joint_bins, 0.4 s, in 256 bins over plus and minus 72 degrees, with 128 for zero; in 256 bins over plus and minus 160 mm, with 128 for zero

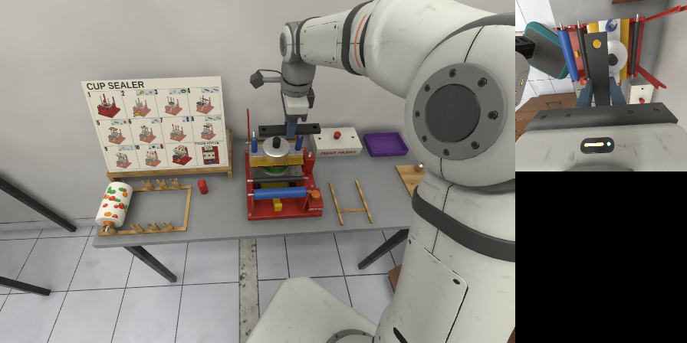R joints -49 21 94 0 65 -80, 408 401 298, 1 0 -100, 77 64 1, 29. Torso joints 463. Base. Head 36 53. Camera -17 194 736, 48 35 -80, 59 -81 0

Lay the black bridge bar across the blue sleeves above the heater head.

125 134 119 129 130 130 37 128 128 128 128 128 128
